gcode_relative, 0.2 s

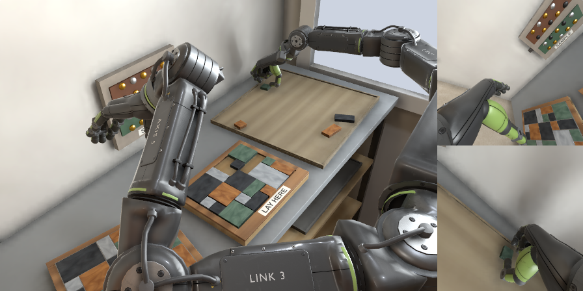R 652 -449 21, 4 1 -100, 100 7 4, 18, tips 17 24 107, 17 70 107, 6 43 74, -10 40 66, -21 40 60. L 513 258 275, 14 30 -94, -99 0 -15, 96, tips 15 12 123, 21 -106 124, 4 -106 125, -13 -107 122, -28 -104 102. Base. Camera 45 570 701, 50 -60 -63, -80 -60 -5

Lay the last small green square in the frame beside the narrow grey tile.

T1 G91 G1 X-0.2 Y0.1 Z-7.1 A-0.3 B-0.2 C0.3 S18.1
